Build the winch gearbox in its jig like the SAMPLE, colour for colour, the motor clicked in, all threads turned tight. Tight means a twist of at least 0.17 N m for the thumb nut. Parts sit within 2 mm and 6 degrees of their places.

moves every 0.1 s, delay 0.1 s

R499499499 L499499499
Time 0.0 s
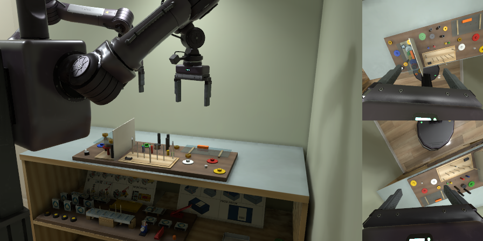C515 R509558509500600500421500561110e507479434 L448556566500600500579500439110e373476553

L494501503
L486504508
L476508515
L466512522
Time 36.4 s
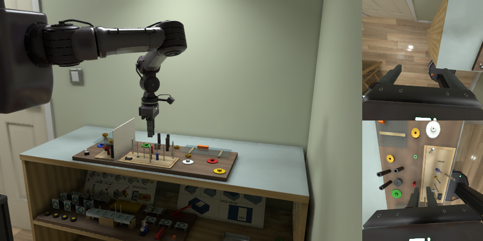C515 R469602557500600500484500401019e491504490 L300559613500600500595500468110e266476549

R499523513
R501521502
R501515498
R501508498
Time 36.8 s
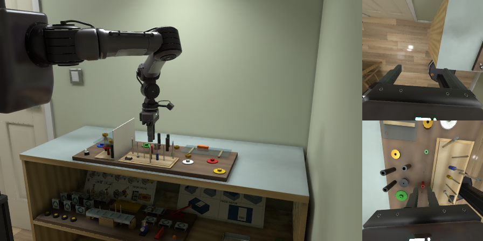C515 R468611563500600500484500401023e487507499 L300559613500600500595500468110e266476548

hold
hold
hold
R499506498
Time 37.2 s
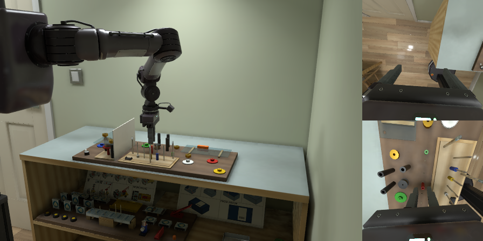C515 R468612563500600500484500401023e487508499 L300559613500600500595500468110e266476549

R499512498500499501500
R500515498
R500513499500500500500
R500508499
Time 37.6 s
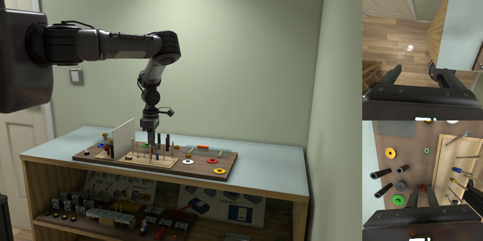C515 R468617563499600500485500401023e487511500 L300559613500600500595500468110e266476549

hold
hold
R500499498500500500477
hold
hold
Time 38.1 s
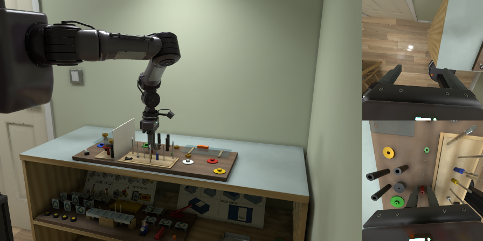C515 R468619563500600500485500401023e486512501 L300559613500600500595500468110e266476549

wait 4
R500499499
hold
hold
R500490499
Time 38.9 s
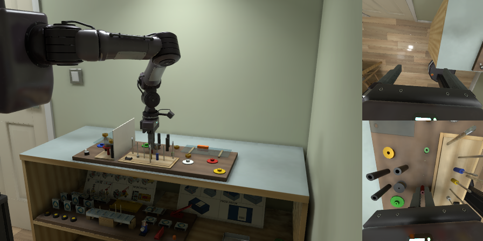C515 R468619563500600500485500401010e486512501 L300559613500600500595500468110e266476549

R501479498e502489499
R502467495e504483493
R505458490e507480486
R511459479e511483474
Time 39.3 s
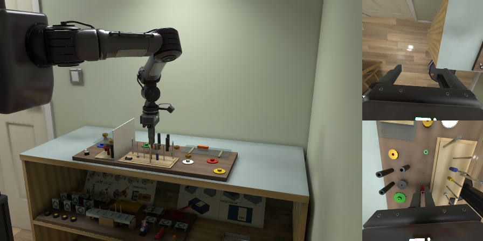C515 R468610562500600500485500401010e488507498 L300559613500600500595500468110e266476548

R517467467
R521481460
R522493459500500500500
R519501464
